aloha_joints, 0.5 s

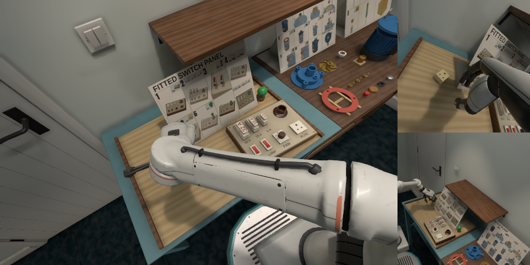R joints -39 7 108 -58 58 64, 564 275 107, 1 -1 -100, 96 -29 2, 49, tips 21 31 176, 34 101 178, 9 102 178, -14 57 94, -30 56 85. Torso joints 370. Base. Camera 261 285 701, 49 -17 -85, -46 -89 -9
[-0.680, 0.124, 1.889, -1.009, 1.018, 1.120, 0.36, 0.021, 0.031, 0.176, 0.034, 0.101, 0.178, 0.009, 0.102, 0.178, -0.014, 0.057, 0.094, -0.030, 0.056, 0.085, 0.370, 0.000, 0.000, 0.000]

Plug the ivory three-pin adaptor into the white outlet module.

[-0.739, 0.410, 1.551, -1.096, 1.293, 1.249, 0.36, 0.021, 0.031, 0.176, 0.033, 0.101, 0.178, 0.009, 0.102, 0.178, -0.014, 0.057, 0.094, -0.030, 0.056, 0.084, 0.370, 0.000, 0.000, 0.000]
